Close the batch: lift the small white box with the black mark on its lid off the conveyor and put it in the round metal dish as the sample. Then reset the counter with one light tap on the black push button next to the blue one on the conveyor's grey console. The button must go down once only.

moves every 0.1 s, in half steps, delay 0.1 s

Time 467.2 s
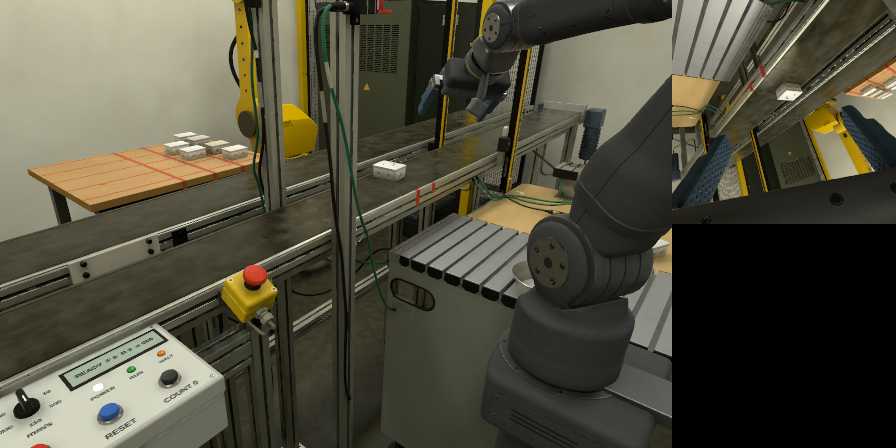C524 R558544480482570569402487488110

hold
R514500505499508504500
R535502513495518512500
R553504522492530520500
R564506531490540526500
R565508541489544530500
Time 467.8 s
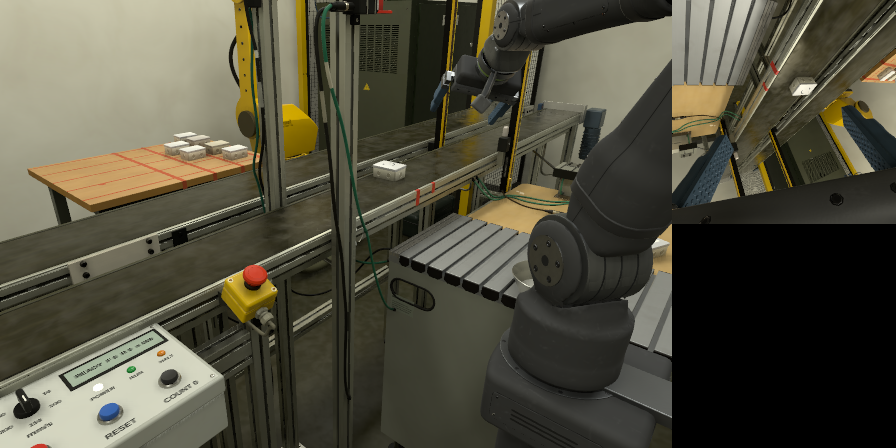C524 R566545483486571569403476505110

R560514550487542532500
R549518556487540532500
R537520561487540535500
R521522566487538535500
R510526572486536536500
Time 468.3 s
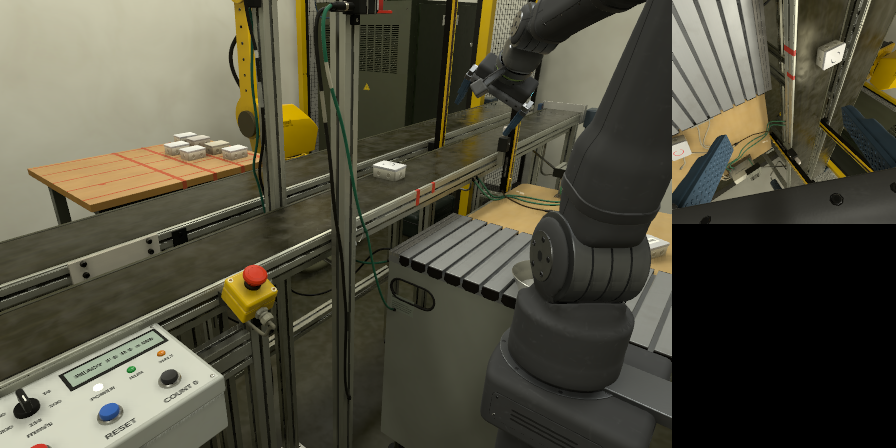C524 R580549498489575565425451544110

R497526571485534537500
R490526573483534539500
R482526570482534538500
R476526570480534536500
R471522571479536535500
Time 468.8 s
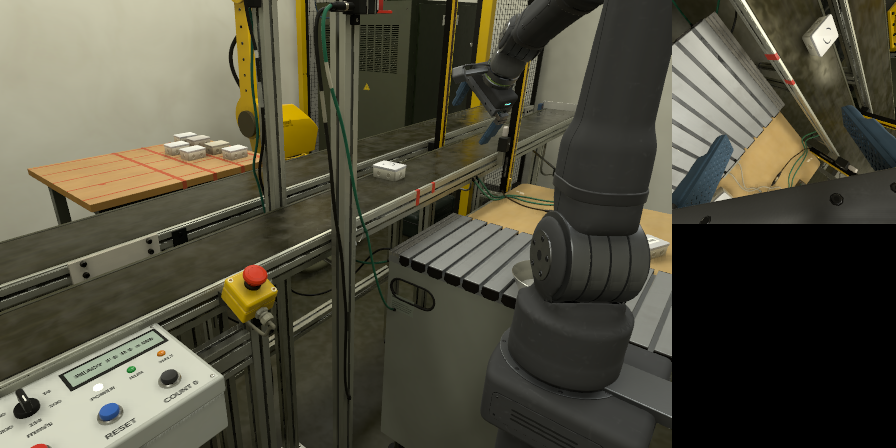C524 R578556518481580557465440572110

R468524571476536535500
R465524568476536535500
R462526568476536532500
R458528570473536529500
R456530568473538527500
